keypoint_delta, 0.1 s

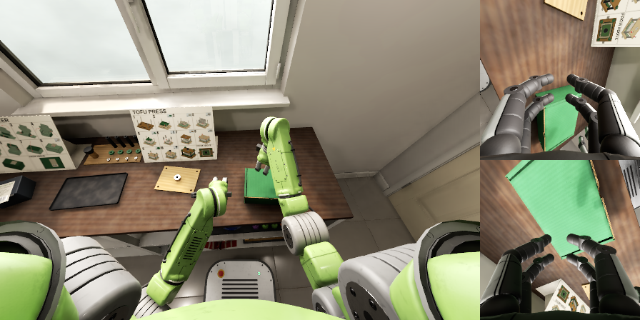R 111 625 415, 0 99 11, -51 9 -86, 23, tips 18 -20 147, 18 19 147, -18 19 147, -18 -18 147. L -79 641 310, 0 83 56, 0 -56 83, 19, tips 19 18 146, 18 -18 146, -18 -17 147, -18 18 147. Base. Head 0 54. Camera 800, 0 81 59, 100 0 0

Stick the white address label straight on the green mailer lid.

R499500500495501492505499509t500506500i500495500m500494500r500506500 L499500500500498504500503497t500500500i500500500m500500500r500500500 B498546508
